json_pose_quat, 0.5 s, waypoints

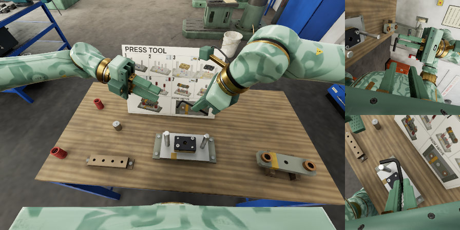R 389 -75 232, 20 41 -89, 89 -45 -1, 6. L 395 49 276, -34 -90 -27, -10 -25 96, 25. Base. Head 0 54. Camera 124 0 552, 59 0 -81, 0 -100 0
{"right": {"position": [0.389, -0.075, 0.232], "rotation": [0.129, -0.829, -0.507, -0.198], "gripper": 0.006}, "left": {"position": [0.395, 0.049, 0.276], "rotation": [0.596, 0.782, -0.144, -0.107], "gripper": 0.025}, "base": [0.000, 0.000, 0.000], "head": [0.001, 0.942]}

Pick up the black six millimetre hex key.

{"right": {"position": [0.374, -0.032, 0.264], "rotation": [0.144, -0.793, -0.551, -0.216], "gripper": 0.000}, "left": {"position": [0.395, 0.049, 0.275], "rotation": [0.596, 0.783, -0.143, -0.107]}}
